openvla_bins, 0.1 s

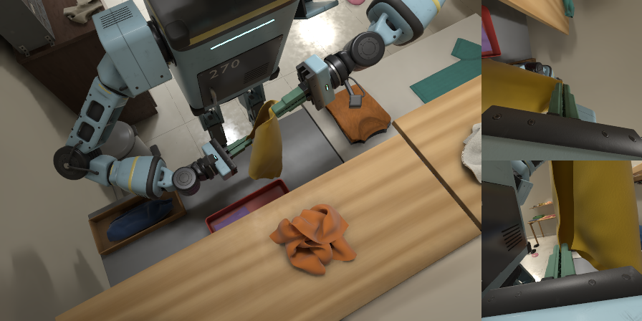R 18 -56 866, 81 -55 19, 59 74 -34, 2. L 82 -110 643, -82 56 11, -40 -43 -81, 2. Base. Camera 1045, -6 -37 -93

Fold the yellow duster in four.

128 128 128 128 128 128 8 128 128 128 128 128 128 8 128 128 128
